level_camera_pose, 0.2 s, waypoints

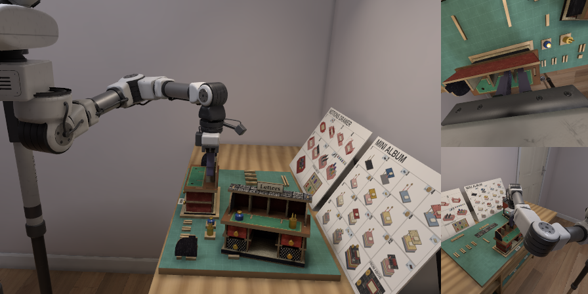R -17 362 950, 0 100 1, -3 1 -100, 15. Base. Camera 506, 1 29 96, 100 -3 0
R496590487500600501497501400015 B500500500

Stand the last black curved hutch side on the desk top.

R496589487500600501497501400015
